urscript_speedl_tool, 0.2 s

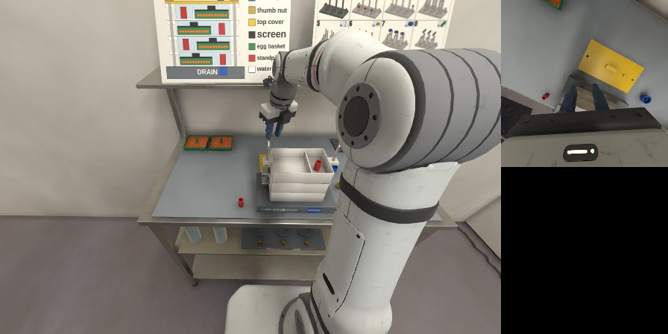R 79 358 550, -8 99 14, 86 0 51, 29. Base. Head 1 43. Camera 572, 0 68 73, 100 0 0

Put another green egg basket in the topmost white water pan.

speedl(in_tool([0.189, -0.085, 0.116, -0.08, 0.56, 0.34]), a=5)
rq_move(188)
set_base([0.000, 0.000, 0.00])
set_head([0.00, 0.00])
